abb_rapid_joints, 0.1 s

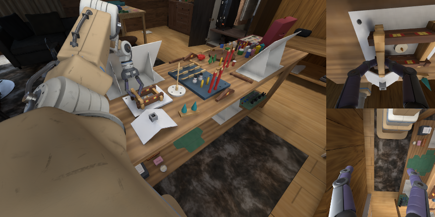R joints 148 16 -120 99 -71 50 78, 367 -177 305, 0 0 -100, 0 100 0, 126, tips 0 -74 146, 0 74 147. L joints 127 52 134 64 48 58 -29, 273 619 80, -2 -34 -94, 100 -5 0, 12, tips 0 15 145, 0 -13 146. Torso joints 439. Base. Head 55 45. Camera 73 69 537, 40 58 -71, 82 -57 0
T_ROB_R: MoveAbsJ [147.6,15.8,-119.9,98.9,-70.6,50.2,77.6], vmax, fine, tool0;
T_ROB_R: g_MoveTo 126.1;
T_ROB_R: Set_thumb [0.0,-74.4,146.1];
T_ROB_R: Set_index [0.0,73.6,146.7];
T_ROB_L: MoveAbsJ [127.2,51.9,134.2,63.6,48.0,58.5,-29.4], vmax, fine, tool0;
T_ROB_L: g_MoveTo 12.1;
T_ROB_L: Set_thumb [0.0,15.2,145.5];
T_ROB_L: Set_index [0.0,-13.5,145.9];
Set_torso [439.3];
Set_base [0.0,0.0,0.0];
Set_head [55.1,45.1];

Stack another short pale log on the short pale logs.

T_ROB_L: MoveAbsJ [126.3,52.2,134.6,63.5,47.9,57.9,-29.6], vmax, fine, tool0;
T_ROB_L: g_MoveTo 0.0;
T_ROB_L: Set_thumb [0.0,1.2,139.4];
T_ROB_L: Set_index [0.0,7.6,135.9];
